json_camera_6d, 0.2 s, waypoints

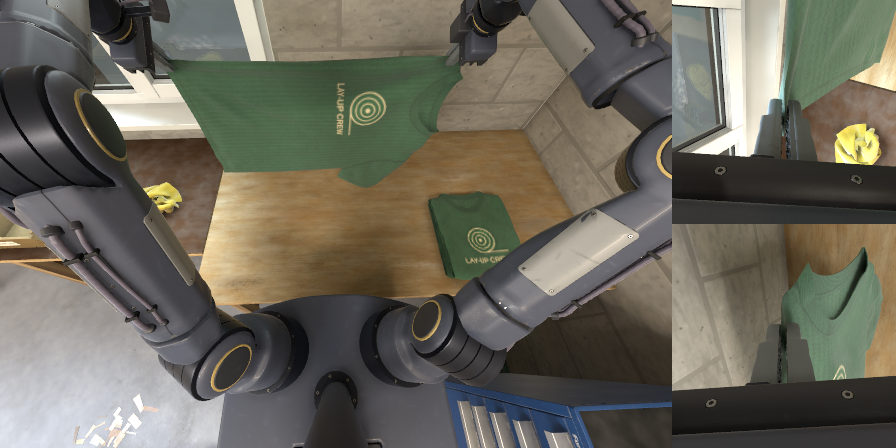R 263 -377 551, -2 -12 99, 3 99 12, 4. L -374 -354 538, -2 -12 99, 3 99 12, 4. Base. Head -2 61. Camera 1584, 0 -48 -88
{"right": {"position": [0.263, -0.377, 0.551], "rotation": [0.999, -0.030, 0.022, 0.027, 0.993, 0.116], "gripper": 0.004}, "left": {"position": [-0.374, -0.354, 0.538], "rotation": [0.999, -0.031, 0.017, 0.029, 0.992, 0.119], "gripper": 0.004}, "base": [0.000, 0.000, 0.000], "head": [-0.042, 1.064]}

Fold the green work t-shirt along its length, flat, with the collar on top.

{"right": {"position": [0.263, -0.365, 0.556], "rotation": [0.999, -0.029, 0.022, 0.027, 0.994, 0.107], "gripper": 0.000}, "left": {"position": [-0.374, -0.344, 0.543], "rotation": [0.999, -0.031, 0.018, 0.028, 0.994, 0.110], "gripper": 0.000}, "base": [0.000, 0.000, 0.001], "head": [-0.044, 1.063]}
